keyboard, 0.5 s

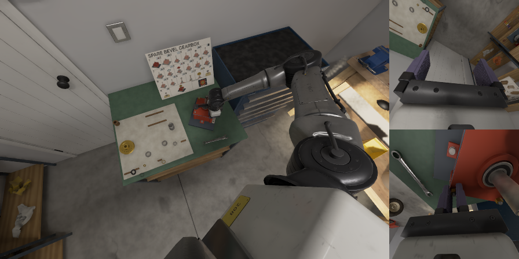R 106 700 377, 0 100 0, -18 0 98, 12. L -510 196 -105, 0 100 0, -71 0 -71, 94. Base. Head -45 68. Camera 1628, 0 93 37, 100 0 0

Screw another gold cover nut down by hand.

R> r1 e24 z15
